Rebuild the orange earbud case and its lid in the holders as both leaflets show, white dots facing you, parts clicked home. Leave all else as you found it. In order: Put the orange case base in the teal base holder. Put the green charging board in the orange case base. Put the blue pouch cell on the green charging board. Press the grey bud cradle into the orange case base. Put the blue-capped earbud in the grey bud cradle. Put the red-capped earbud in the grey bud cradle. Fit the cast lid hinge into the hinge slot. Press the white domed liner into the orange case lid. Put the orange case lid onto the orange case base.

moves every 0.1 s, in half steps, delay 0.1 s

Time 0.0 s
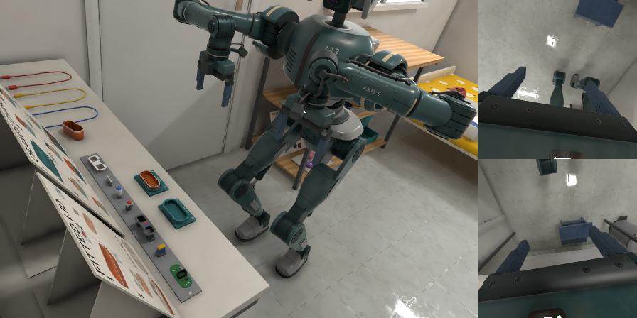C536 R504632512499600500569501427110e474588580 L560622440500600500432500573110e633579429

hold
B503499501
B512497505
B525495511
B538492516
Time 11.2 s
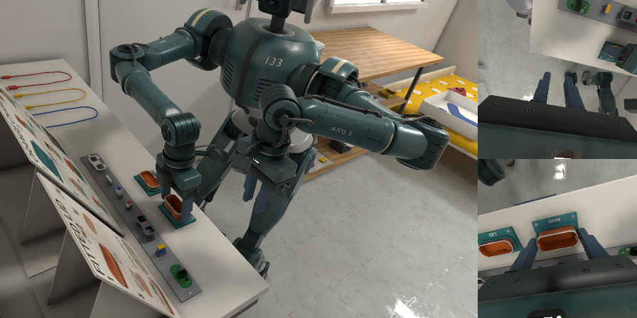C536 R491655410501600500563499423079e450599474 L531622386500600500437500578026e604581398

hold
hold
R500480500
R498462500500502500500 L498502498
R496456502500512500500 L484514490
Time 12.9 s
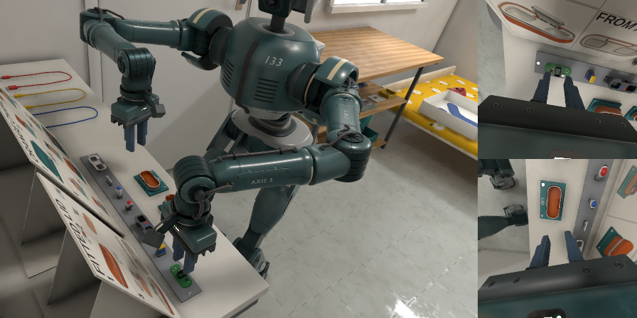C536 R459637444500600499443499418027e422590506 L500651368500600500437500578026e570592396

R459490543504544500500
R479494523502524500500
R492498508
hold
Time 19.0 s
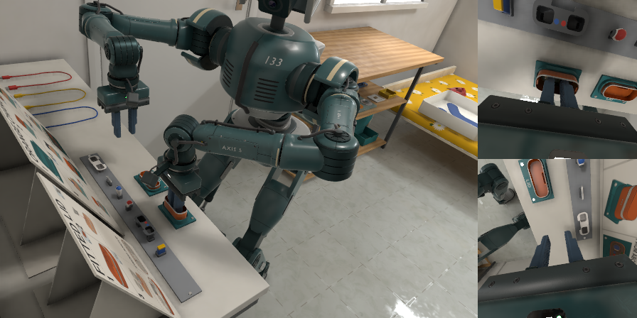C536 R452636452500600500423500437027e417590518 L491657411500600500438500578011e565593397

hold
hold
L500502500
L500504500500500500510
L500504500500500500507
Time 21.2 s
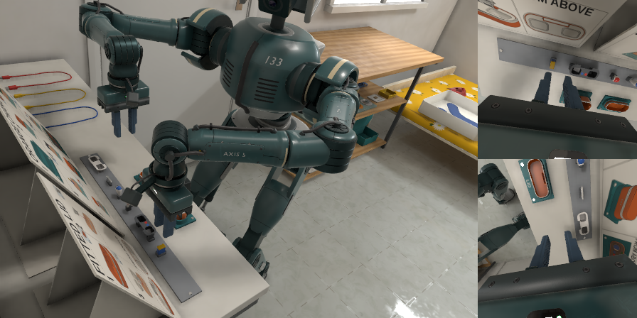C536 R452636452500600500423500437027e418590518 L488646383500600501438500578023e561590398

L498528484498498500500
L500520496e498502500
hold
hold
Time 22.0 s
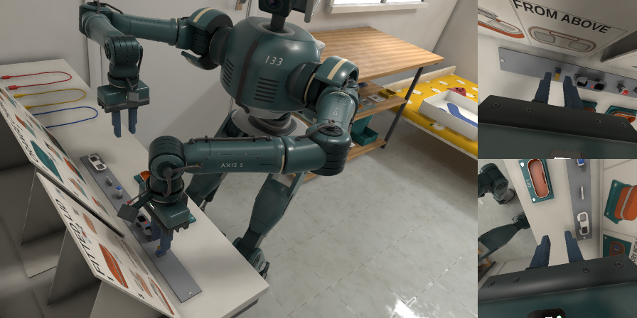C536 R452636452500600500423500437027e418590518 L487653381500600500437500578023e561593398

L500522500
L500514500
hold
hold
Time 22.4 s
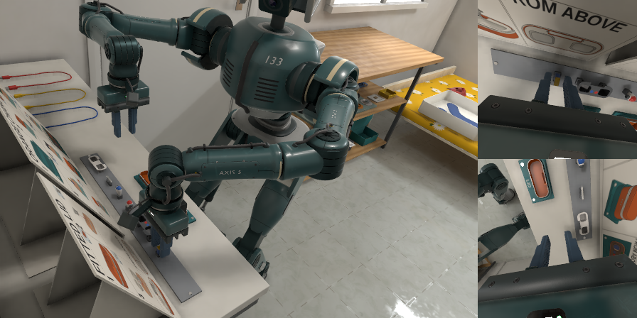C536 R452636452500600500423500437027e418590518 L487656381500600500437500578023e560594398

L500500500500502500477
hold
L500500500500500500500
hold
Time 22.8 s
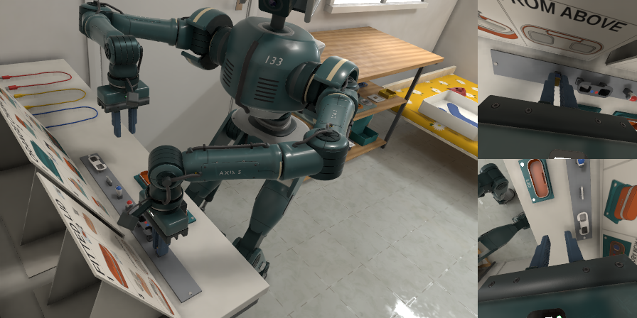C536 R452636452500600500423500437027e417590518 L487656381500600500438500578009e560594398

hold
hold
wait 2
L500480500
L500460500
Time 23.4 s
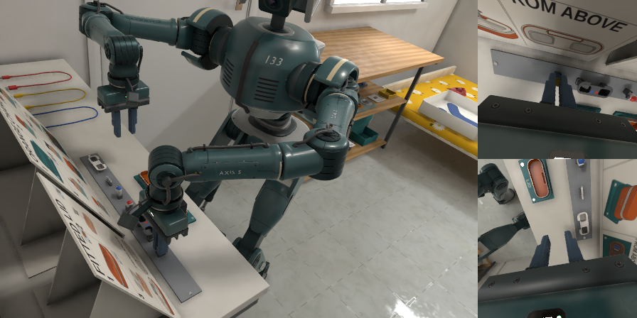C536 R452636452500600500423500437027e417590518 L487655381500600500437500578008e561594398

L500446506
L502450516
L505462540e510476498
L510478566e518482496
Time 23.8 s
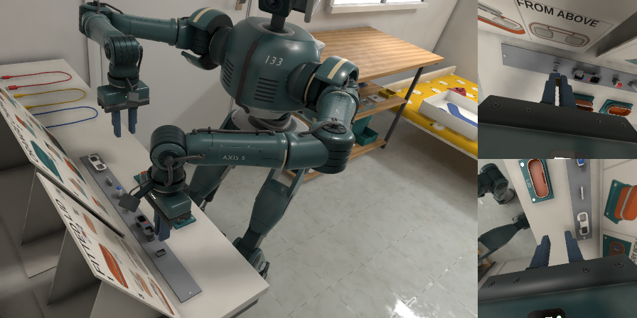C536 R452636452500600500423500437027e418590518 L488645385500600500437500578008e562589398

L512490586e520488496
L512498596e514488498
L512502594
L510502580
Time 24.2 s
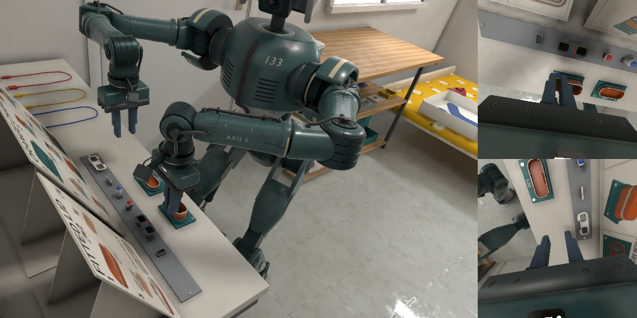C536 R452636452500600500423500437027e418590518 L491644404500600499437501578008e566586397

L507510552
L503516528
L502514510
L500506504
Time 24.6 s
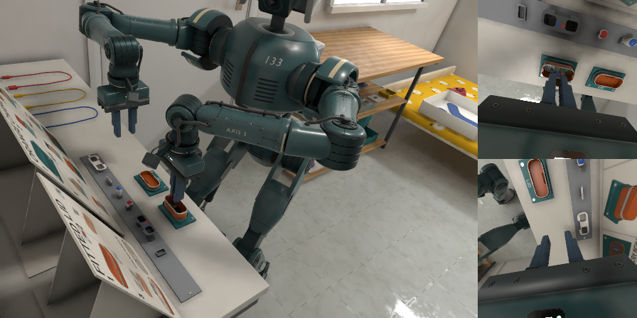C536 R452636452500600500423500437027e418590518 L492646411500600500437500578008e565587397

hold
hold
L500512500496500492500
L500522500494500484500
L498526500492500480500
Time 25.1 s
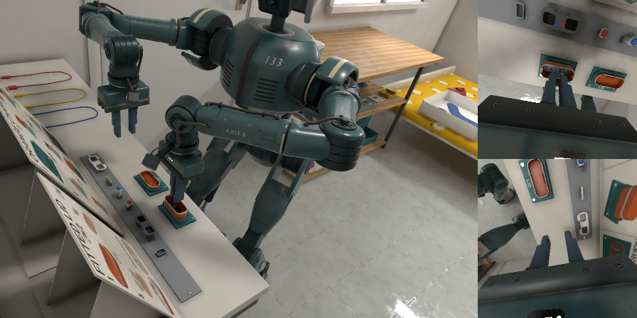C536 R452635452500600500423500437027e418590518 L492648411504600498437504578008e562588398

L498524500492498482500
L498518500494498490500
L500514500
L496508502
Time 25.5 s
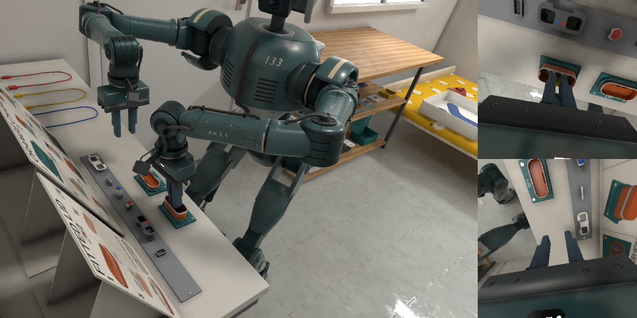C536 R452636452500600500423500437027e418590518 L491652411514599493437514577008e557589400

L490504502
R500500500 L492502500502502506500
L494504500506502514500
L498508500509502522500
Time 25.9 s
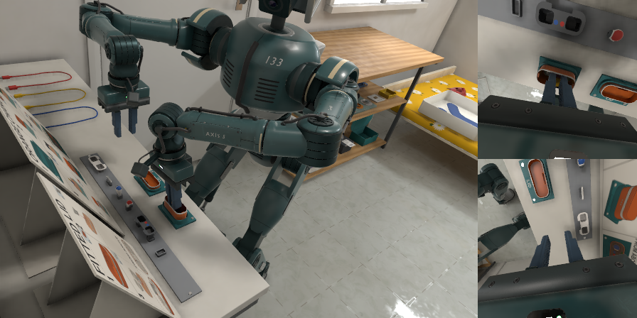C536 R452635452500600500423500437027e418590517 L491653411513599494438513577008e558589399

L502510500511500524500
L502508500506500518500
L500504500
hold
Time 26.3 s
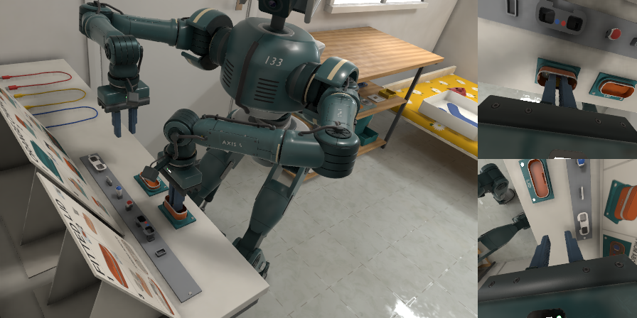C536 R452636452500600500423500437027e417590518 L491654411500600499437501578008e565592397

hold
L500508500
L500514500e500500500
L500518500502500500500
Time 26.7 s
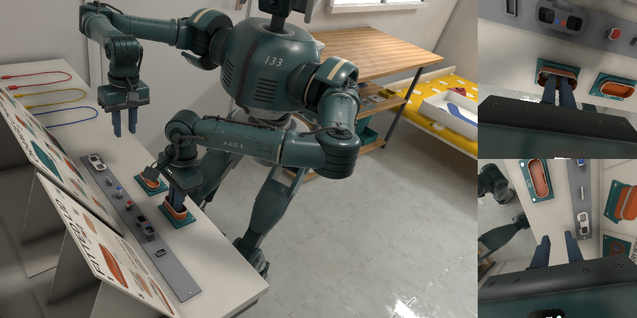C536 R452635452500600500423500437027e418590518 L491655411500600499437501578008e565591397

L500520500
L500520500
L500518500
L500508500
L500496500
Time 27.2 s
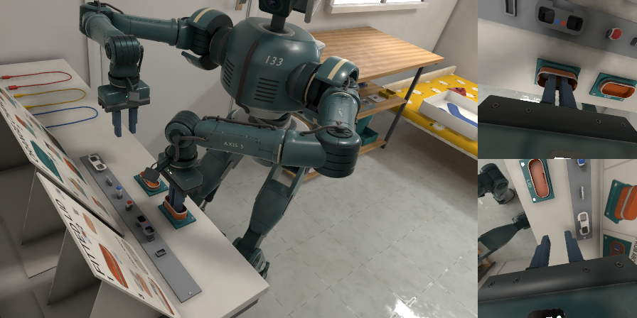C536 R452636452500600500423500437027e418590518 L491655411500600500437500578008e565591397

L500494500
hold
hold
hold
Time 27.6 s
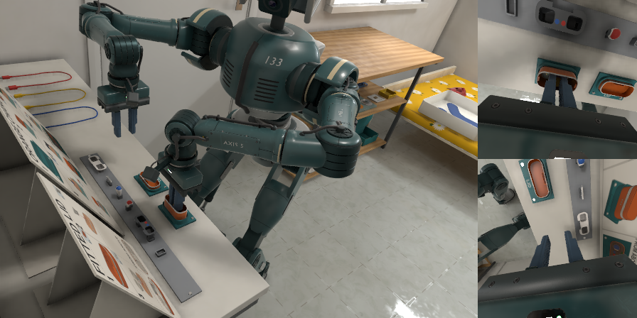C536 R452635452500600500423500437027e418590518 L491654411500600500437500578008e565591397

L500502500
L500504500500500500510
L500504500500500500507
hold
hold
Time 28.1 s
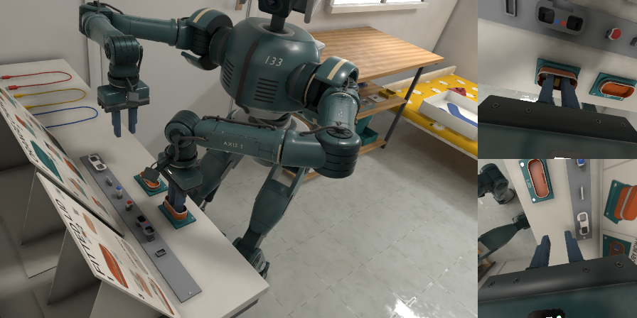C536 R452635452500600500423500437027e418590518 L491655411500600500437500578015e565591397

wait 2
L500478500
L498458500
L494454492
L484464482500500500540
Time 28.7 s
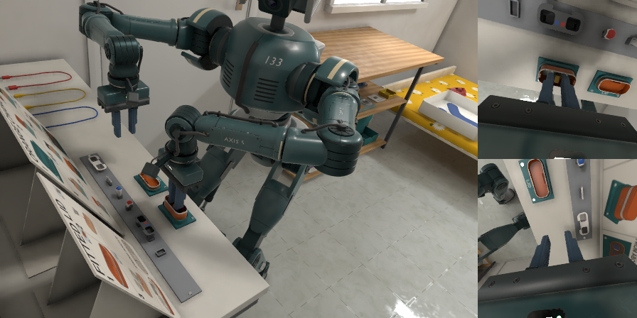C536 R452635452500600500423500437027e418590518 L491650411500600500437500578015e565589397

L463478457500500500540
L446492437500500500540e452496515
L444504433500500498540
L451510443500500500540
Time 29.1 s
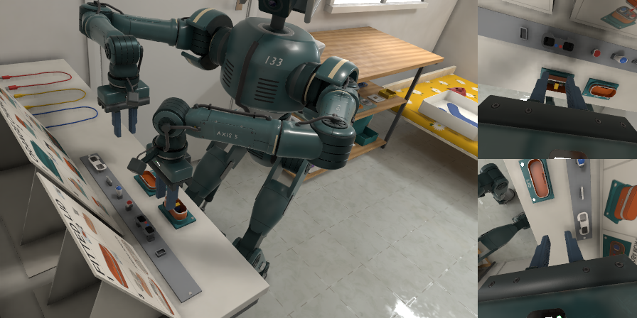C536 R452635452500600500423500437027e418590517 L483645401500600500437500578041e557588400

L467522463500500500534
L484530480
L494522494
hold
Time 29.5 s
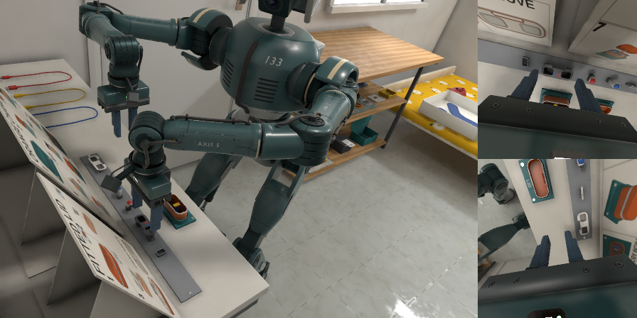C536 R452636452500600500423500437027e418590517 L477650395501600500437500578077e551591402

L500502500
hold
hold
hold
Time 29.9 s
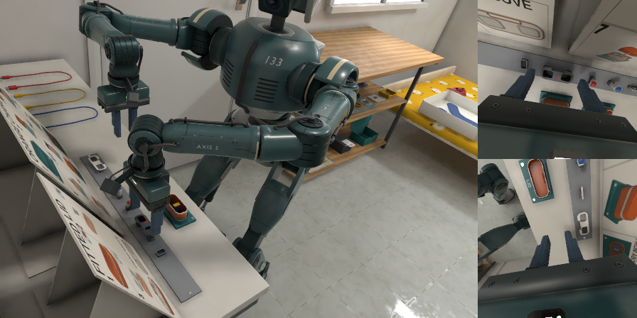C536 R452635452500600500423500437027e418590518 L477650395500600500437500578079e551591402

L500508500
L500518500
L500520500
L500514500
L500508500
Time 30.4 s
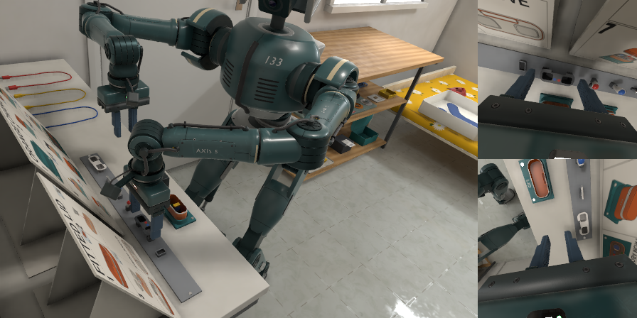C536 R452636452500600500423500437027e418590518 L477653395500600500437500578079e551593402

hold
hold
L500500500500500500460
L500500500500500500460
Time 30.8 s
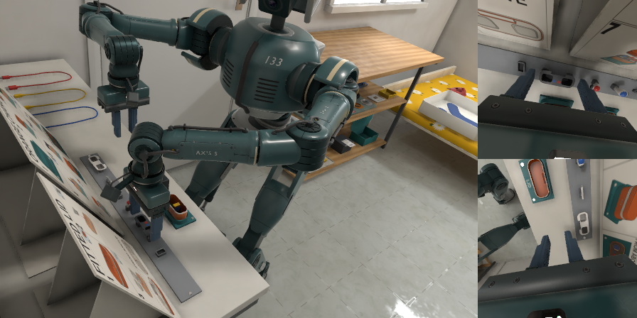C536 R452635452500600500423500437027e418590518 L477654395500600500437500578079e551593402

L500500500500500500460
L500500500500500500460
L500500500500500500490
L500500500500500500490
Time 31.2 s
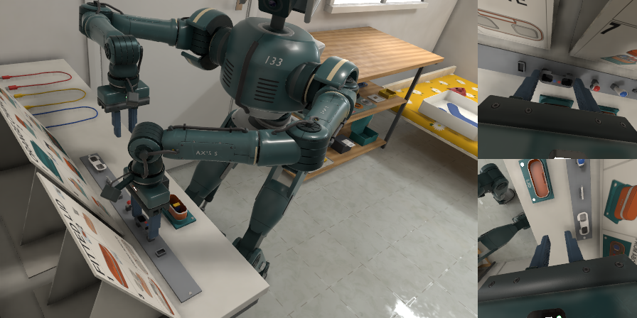C536 R452635452500600500423500437027e418590518 L477654395500600500437500578063e551593402

L500500500500500500490
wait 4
L500478500
L502458500
L504446506
L512450514e516470496
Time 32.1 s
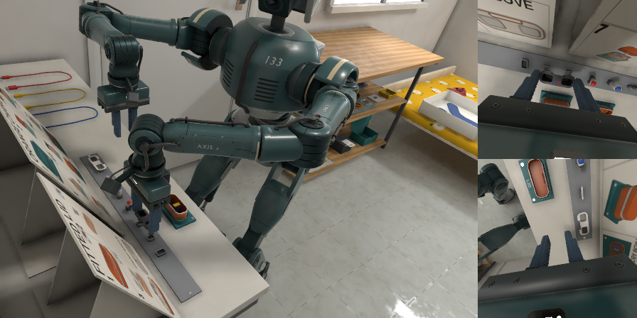C536 R452635452500600500423500437027e418590518 L477647395500600500437500578063e552590402

L529464535e534472489
L547480555e552480483
L558494565e554488483
L556498563
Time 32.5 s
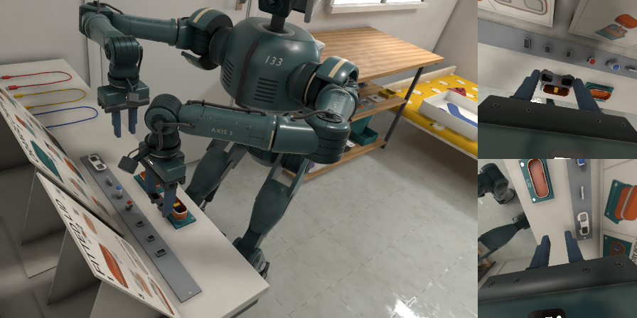C536 R452635452500600500423500437027e418590518 L486642405500600499437500578063e561585399

L539510545
L519516524
L506514510
hold
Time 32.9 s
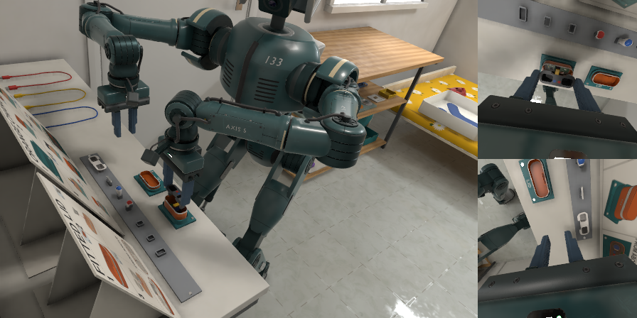C536 R452635452500600500423500437027e418590518 L491644411500600500437500578063e565586397

hold
hold
L500510500
L500518500
L500524500
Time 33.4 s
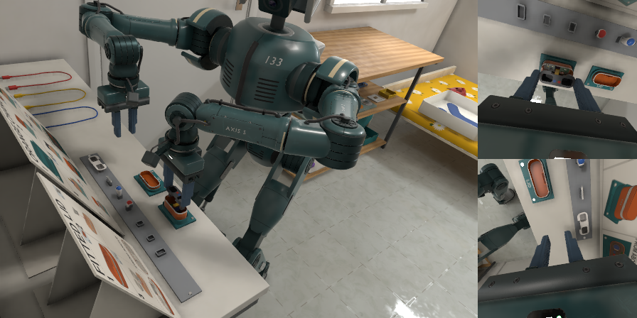C536 R452635452500600500423500437027e418590518 L491645411501600500437500578063e565586397

L500524500
L500524500
L500520500
L500512500
